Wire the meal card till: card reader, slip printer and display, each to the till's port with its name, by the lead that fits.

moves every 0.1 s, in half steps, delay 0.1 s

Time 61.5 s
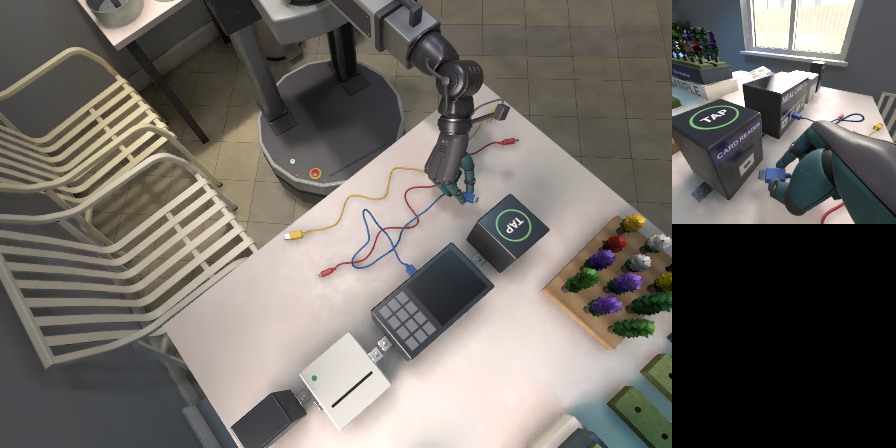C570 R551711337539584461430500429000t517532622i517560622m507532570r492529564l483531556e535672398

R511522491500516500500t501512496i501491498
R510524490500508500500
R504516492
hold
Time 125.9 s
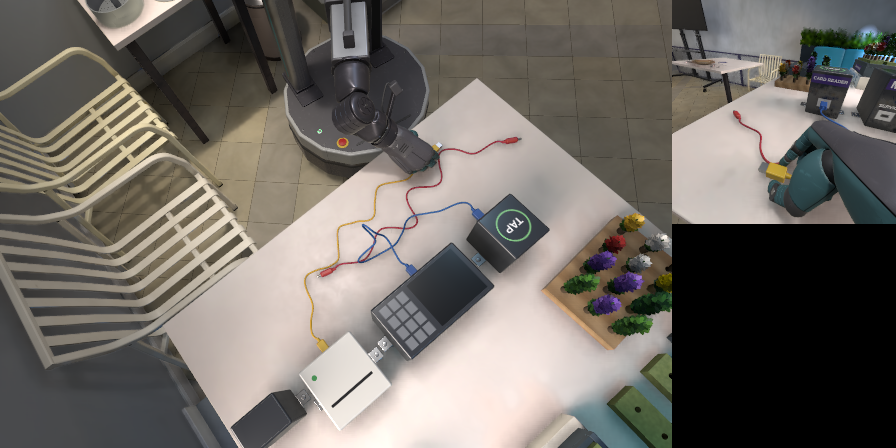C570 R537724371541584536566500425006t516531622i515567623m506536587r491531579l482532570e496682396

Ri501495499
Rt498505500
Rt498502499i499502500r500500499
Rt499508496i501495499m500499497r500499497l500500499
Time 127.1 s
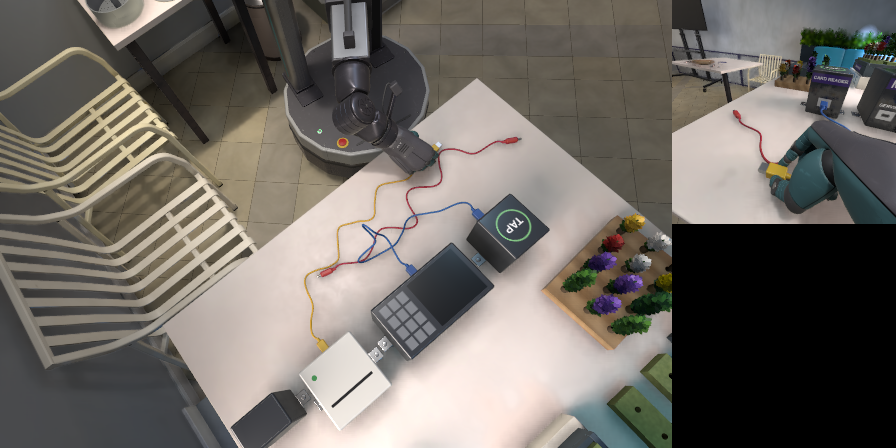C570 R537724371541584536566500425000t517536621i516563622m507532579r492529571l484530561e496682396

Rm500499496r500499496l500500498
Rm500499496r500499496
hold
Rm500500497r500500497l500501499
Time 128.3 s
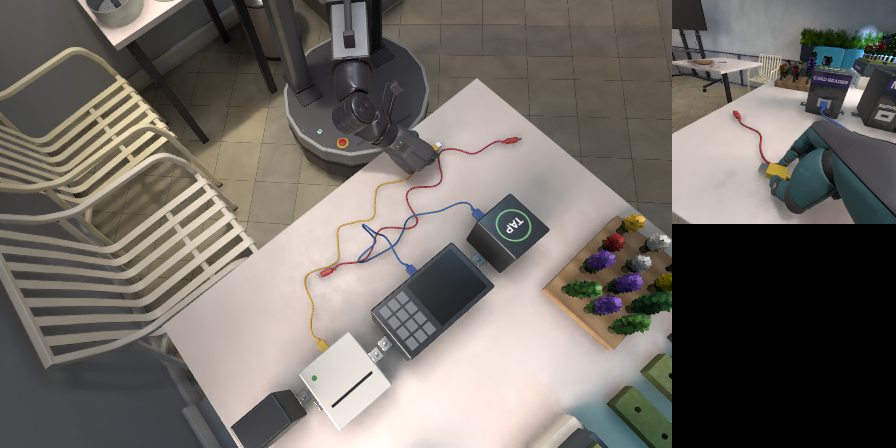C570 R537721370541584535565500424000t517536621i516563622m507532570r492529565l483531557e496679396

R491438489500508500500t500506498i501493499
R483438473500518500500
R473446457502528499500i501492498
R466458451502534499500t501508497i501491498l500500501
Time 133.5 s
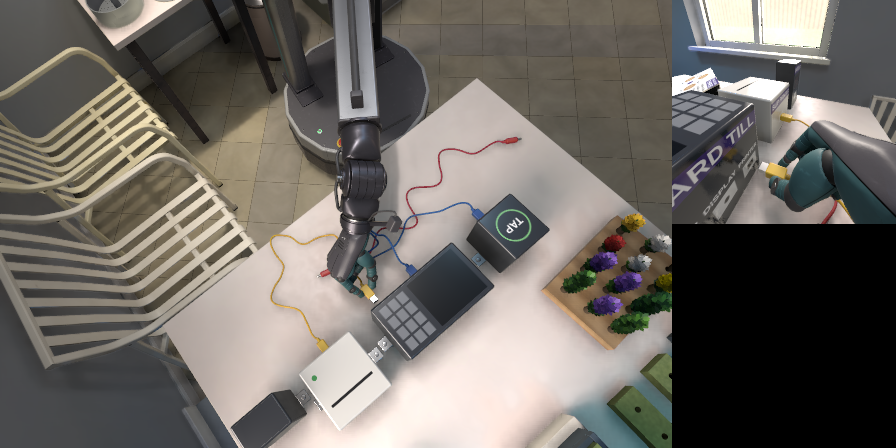C570 R500716289536584459423502436000t517536622i516563622m507532569r492528564l483531556e500674354

R512500486
R510502490
R505502493
hold
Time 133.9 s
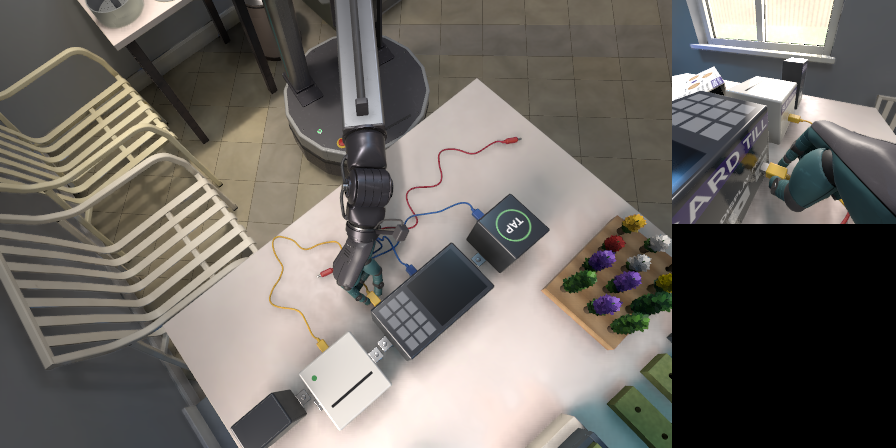C570 R502716287537584460423503436000t517536622i516563622m507532569r492528564l483531556e502675352

Rt502513495i501487497
Rt503516494i502484496
Rt503518493i502482495
Rt503520492i503479494
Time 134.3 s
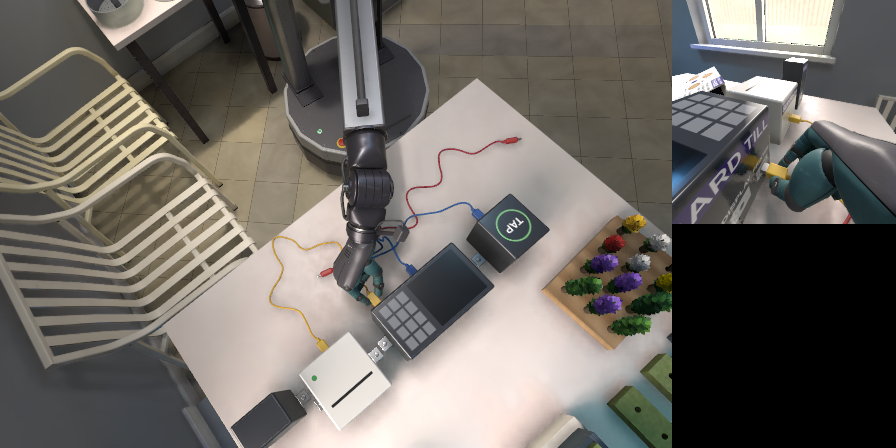C570 R502716287537584460423503436000t517536622i516563622m507532569r492528564l483531556e502675352

Rt504522490i504477492
R503500497t504528486i505472489
R508502494500504500500t505530484i506470488
R511502491500508500500
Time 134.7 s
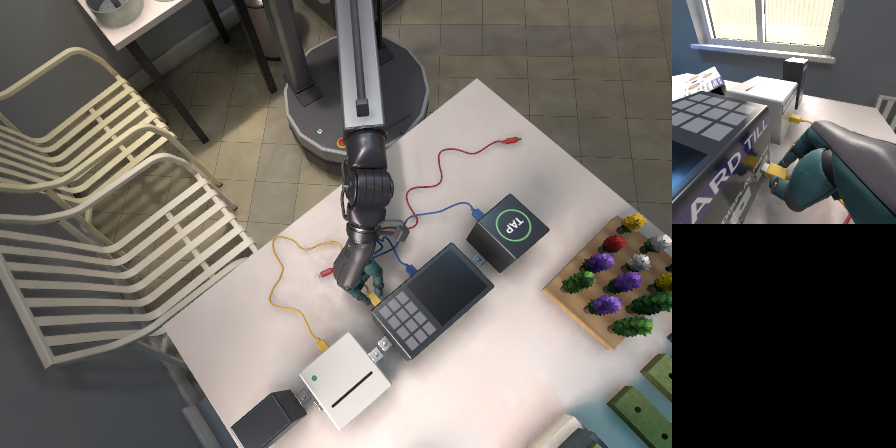C570 R502716286536584460423503436000t517536622i516562622m507532569r492528564l483531556e503675351

R514502492500506500500
R514504489500504500500t505529485
hold
R509504492
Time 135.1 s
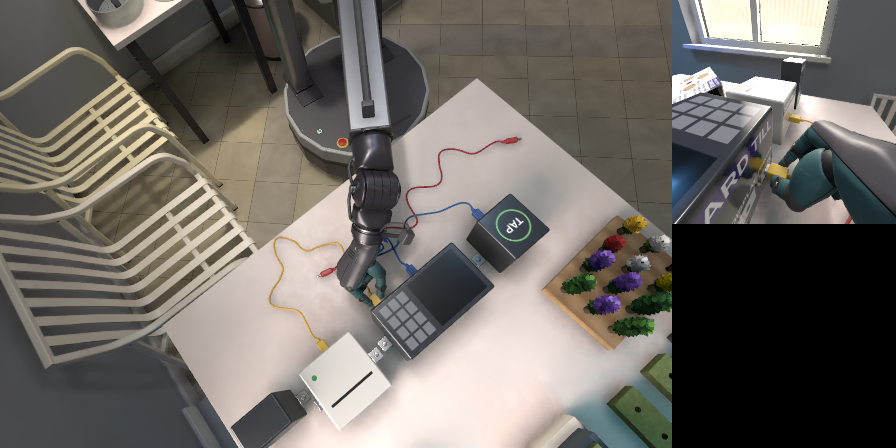C570 R503716285534584458420503440000t516537622i516562622m507532569r492528564l483531556e505675350

hold
hold
hold
hold
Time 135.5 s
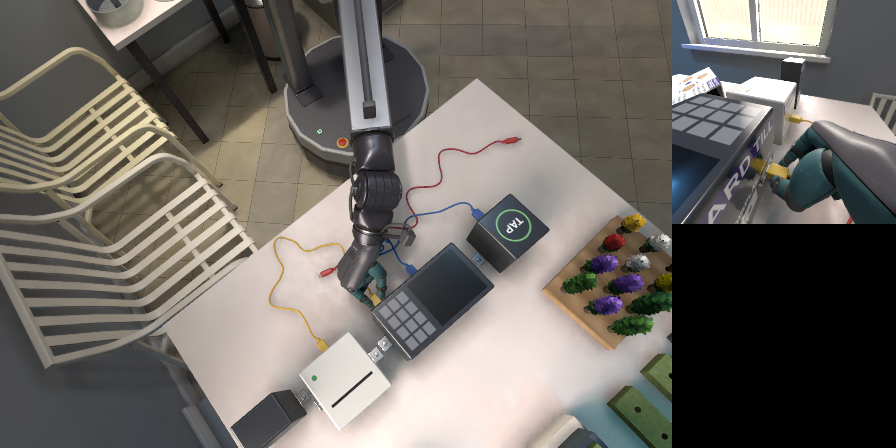C570 R503716285534584458420503440000t516537622i516563622m507532569r492528564l483531556e505675350

hold
R514504492500502500500
R517504489
R517504489
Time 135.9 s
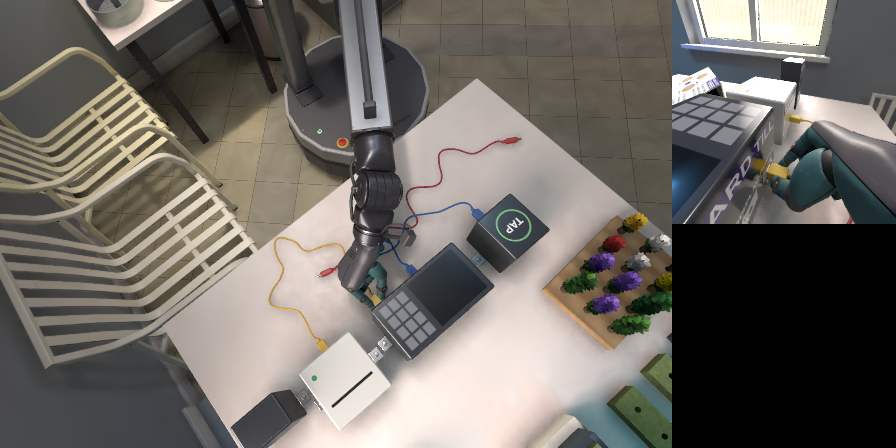C570 R504716285534584458419503441000t515537622i516563622m507532569r492528564l483531556e506674349

Rt508528486
hold
hold
R511506491499500498500
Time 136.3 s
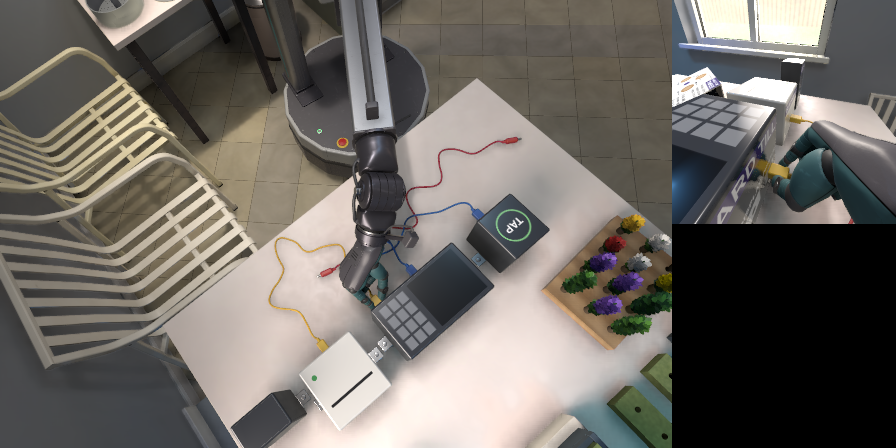C570 R504716285533584458419503441000t515538621i515563622m507532569r492528564l483531556e506674349

hold
Rt505529485i506469488
R508504494500496500500
R503504497500494500500
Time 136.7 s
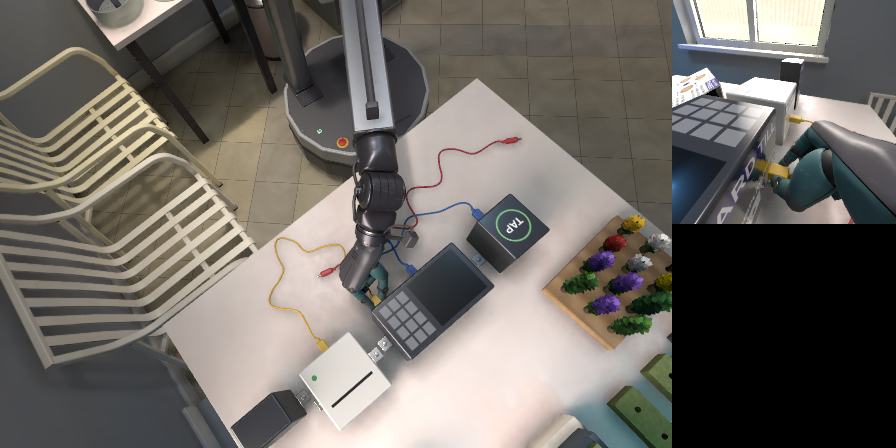C570 R504716285534584457419503441000t514538621i516563622m507532569r492528564l483531556e506674349

R500504500500492500500
R498502501500492500500
R498502501
hold
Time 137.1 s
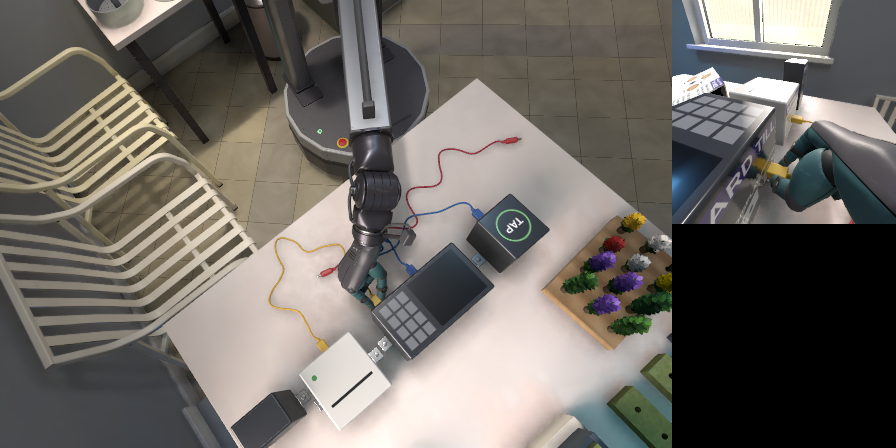C570 R504716285536584459422503437000t516538622i516563622m507532569r492528564l483531556e504674350

hold
hold
Rt502529484
hold
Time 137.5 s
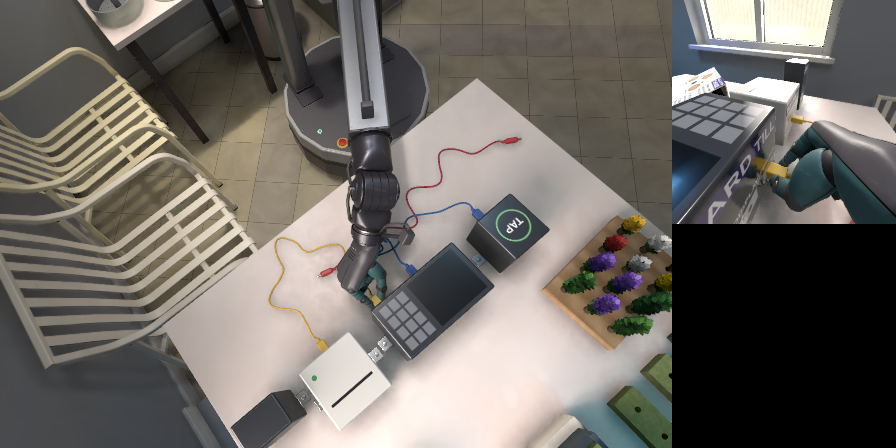C570 R504716285536584459422503437000t517538622i516563622m507532569r492528564l483531556e504674350

hold
hold
hold
hold
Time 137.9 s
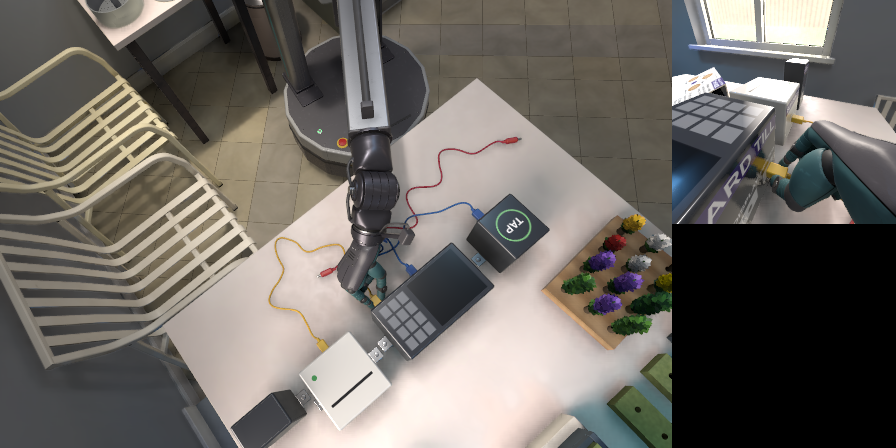C570 R504716285536584459422503437000t516538622i516563622m507532569r492528564l483531556e504674350

hold
hold
hold
hold
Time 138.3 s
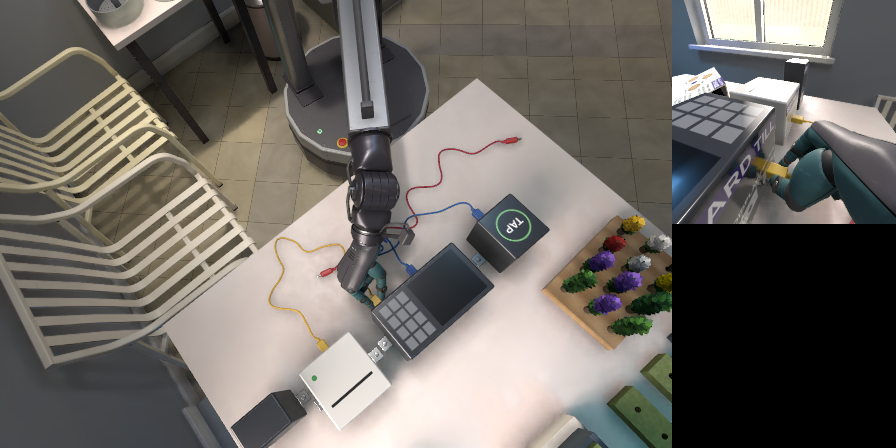C570 R504716285536584459422503437000t516538622i516563622m507532569r492528564l483531556e504674350

hold
Rt500520491i503479494r500500499
Rt500505498i501495499r500500499
Rt500499500i500501500r499500500l500500499
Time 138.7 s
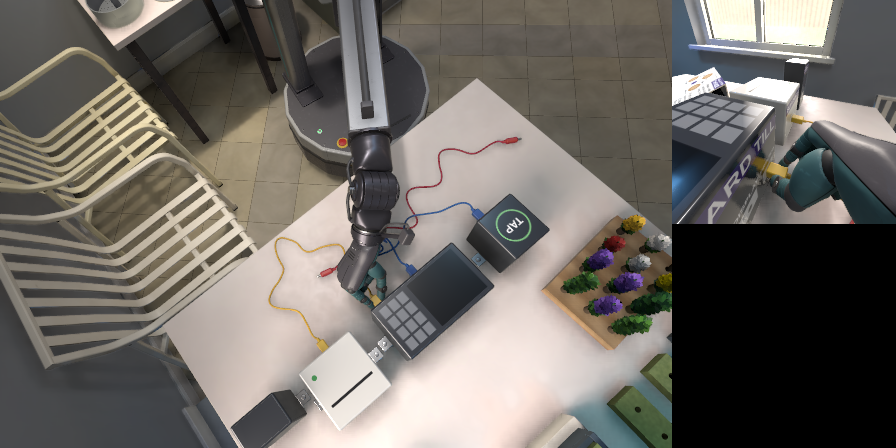C570 R503716285536584459422503437000t516537622i516563622m507532569r493528564l483531556e504674350

Rr499500500l499500500
Rt500500499i500501500r500500499l500500501
Rt500500499i500501500r501500500l501500501
Rt499497499i499504500l501500500
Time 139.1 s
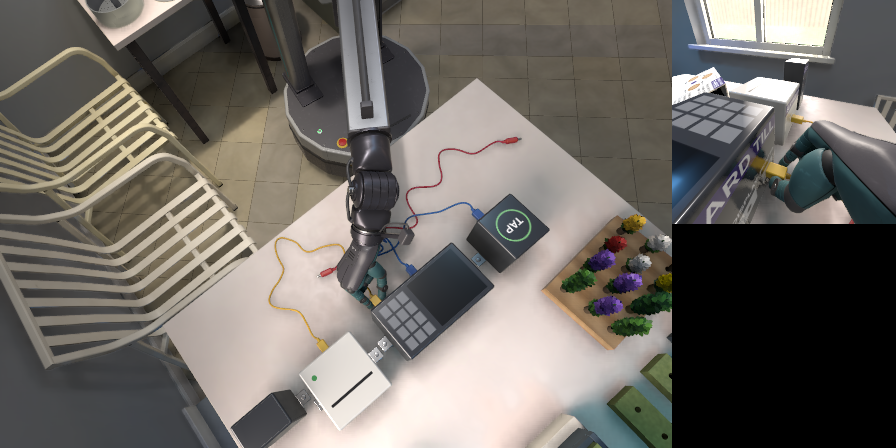C570 R503716285536584459422503437000t517535622i516565623m507532569r492528564l482531556e504675350

Rt499490500i499508500m500501507r500501504l500501504
Rt498489500i499508500r499501506l500501506
Rt499493501i500504500m500502512l500501510
Ri500499500m500502507r499502509l500500506
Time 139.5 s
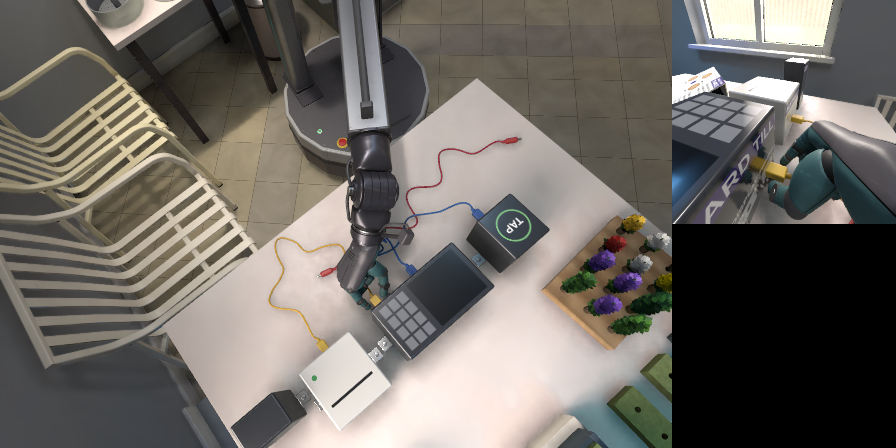C570 R503716285536584459422503437012t516526621i515572623m507533575r492529568l482531561e504675350

R499500498m499503506
R497500497m499501503r499502506l500500505
Ri500499500m500501503l500501505
R499496498
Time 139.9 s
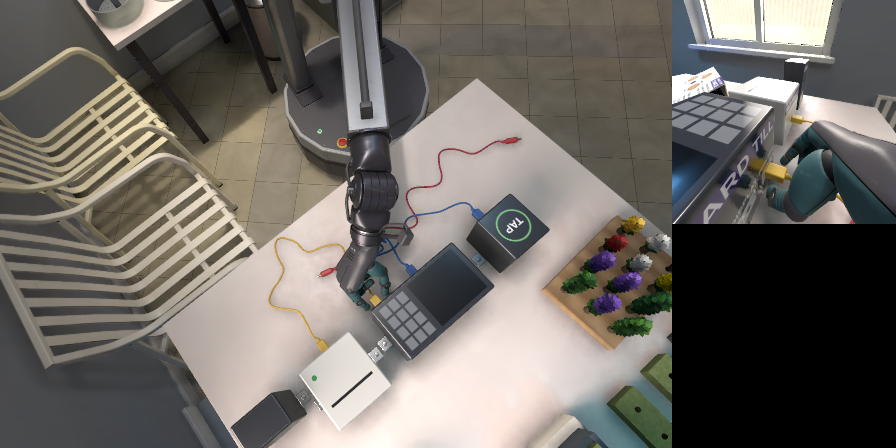C570 R503716285536584459422503437013t515525622i515571623m506535583r491531576l482531567e503675350

R497484503m500501503
R492472509
R485462517l500501501
R480456523m500500501
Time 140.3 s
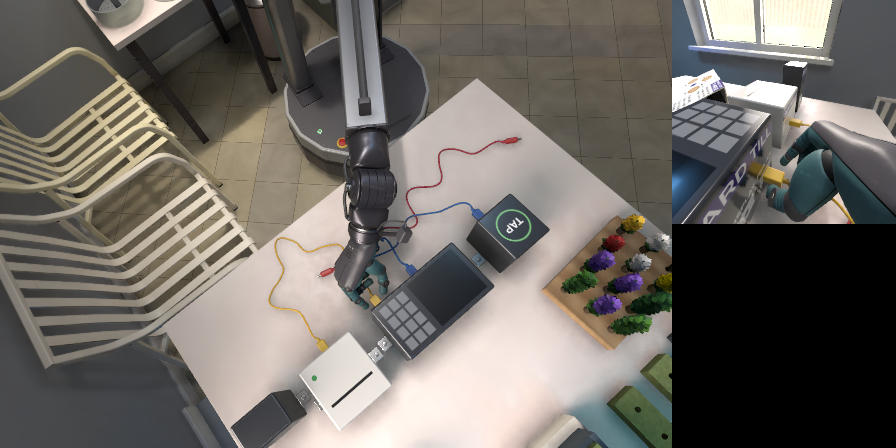C570 R502712286536584459422503437013t515525622i515570623m506536586r491532578l482532570e502670352

R477456529
R479464528
R485474523
R490482513
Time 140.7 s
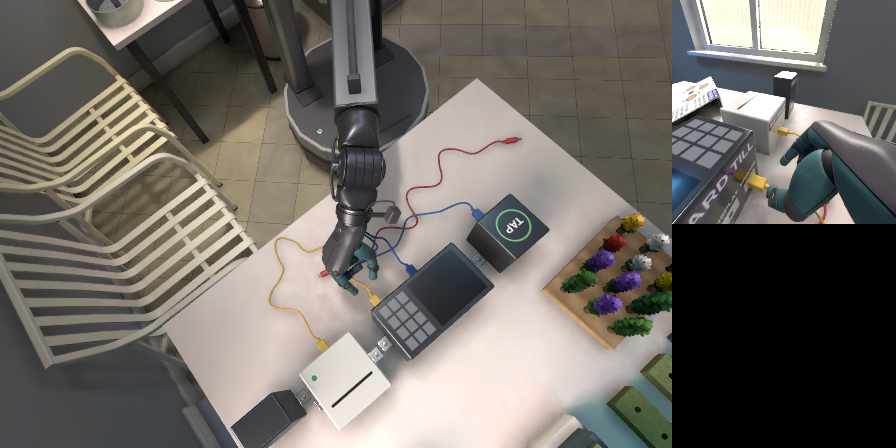C570 R497703292536584459422503437013t515525622i515570623m506536587r491532578l482532570e498663358

R495492507
R498498501
hold
hold
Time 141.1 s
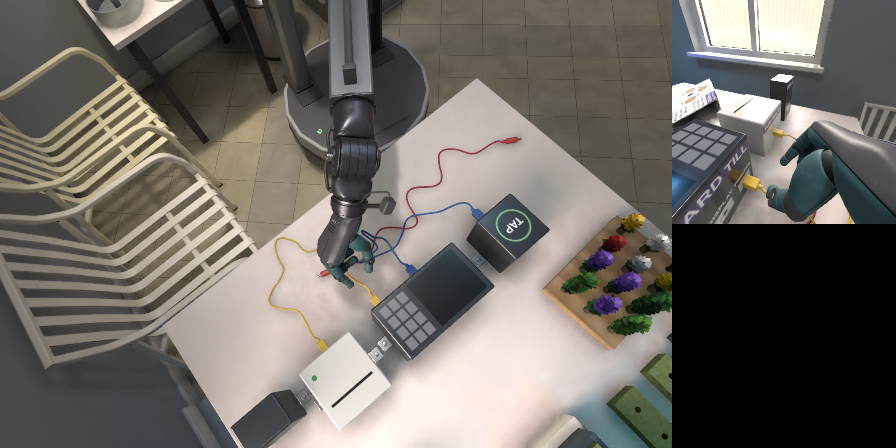C570 R496701294536584459422503437013t515525622i515570623m506536587r491532578l482532570e497662359

hold
hold
hold
hold
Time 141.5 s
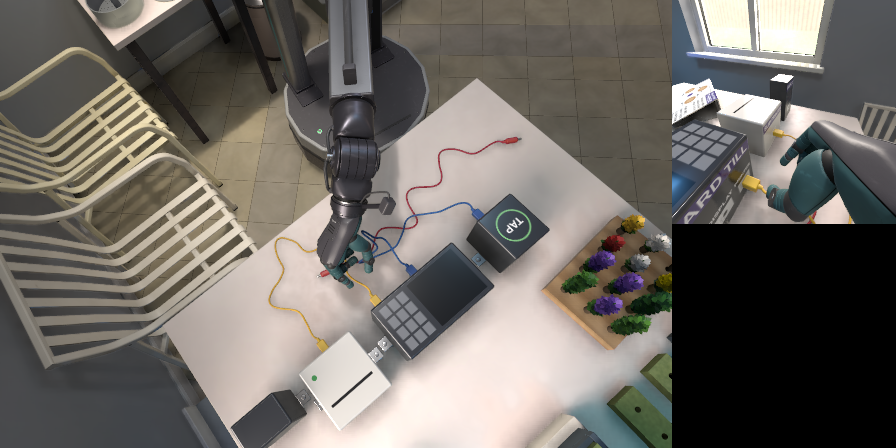C570 R496701294536584459422503437013t515525622i515570623m506536587r491532578l482532570e497662359

hold
hold
hold
R510490510500498500500t500498500i500502500
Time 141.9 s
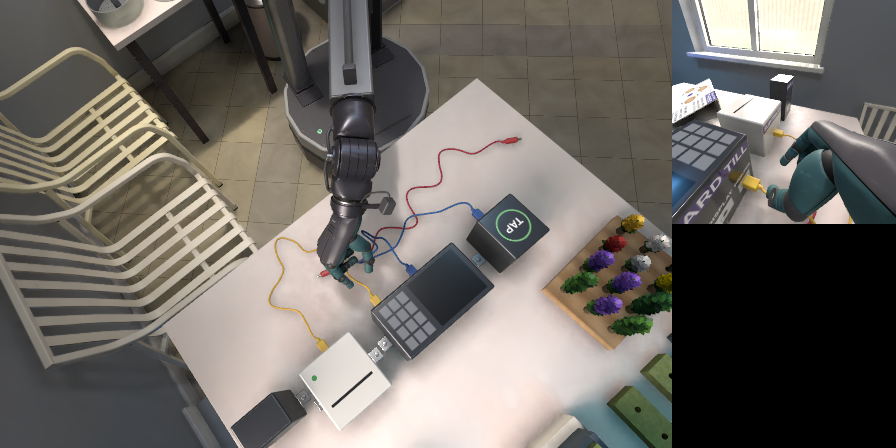C570 R496701294536584459422503437013t515525622i515570623m506536587r491532578l482532570e497662359

R521478519500496500500
R532464533500494500500
R544456545500490500500
R554458554500486500500
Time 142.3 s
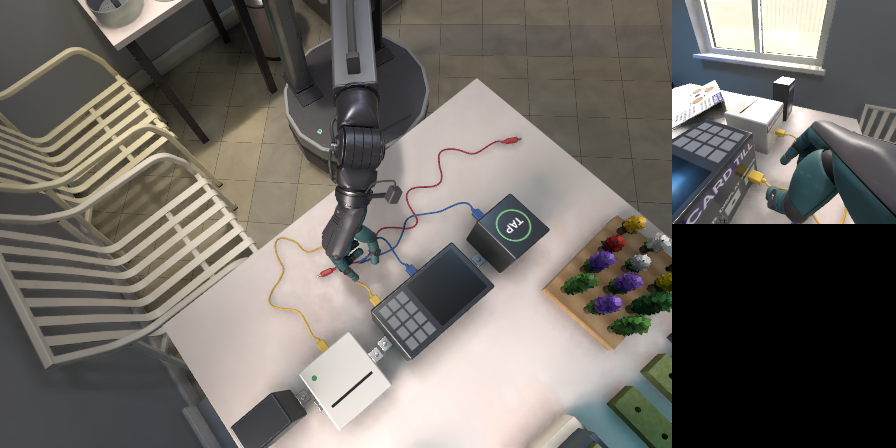C570 R501695299537584460424503435016t515523622i515572623m506536587r491532578l482532570e501656366

R560462562500484500500
R565476568500480500500
R569490570500476500500
R569504570500474500500
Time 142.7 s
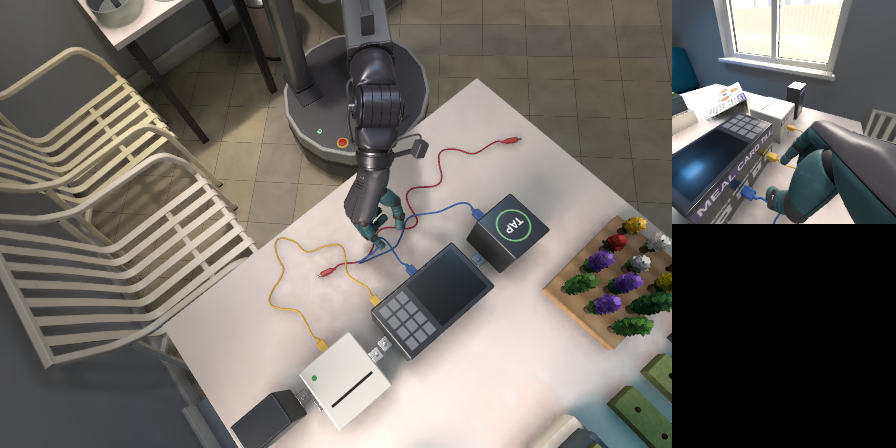C570 R515689314542584465434502425016t515523622i515572623m506536587r491532578l482532570e508651381

R570518572500472500500
R569528573500470500500
R569530570502470499500
R569532570502470499500
